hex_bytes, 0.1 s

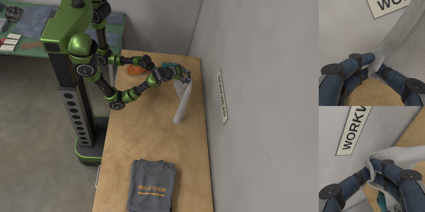R 302 1123 1001, 71 68 20, -51 69 -51, 0, tips 0 -6 146, 12 4 147, -12 5 147. L 236 1262 1163, 95 24 22, 8 48 -87, 0, tips 0 7 145, 12 -4 147, -12 -2 147. Base. Camera 2432, 8 82 57, 99 -10 0

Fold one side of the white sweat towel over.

82A7E48158107FA802FFF80080080080080080080080080087076E84B7AA7FA806FFF800800800800800800800800800800800800
